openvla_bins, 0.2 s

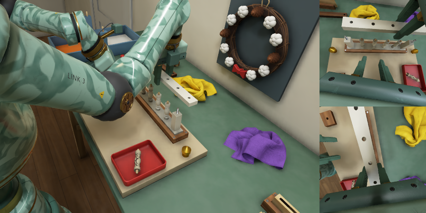R 8 -85 715, -11 72 68, 85 -29 44, 27. L -111 -87 732, 50 53 69, 34 61 -72, 36. Base. Camera 561, 5 -77 -63

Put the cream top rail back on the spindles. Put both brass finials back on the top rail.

116 130 148 128 128 128 40 128 128 128 128 128 128 83 128 128 128
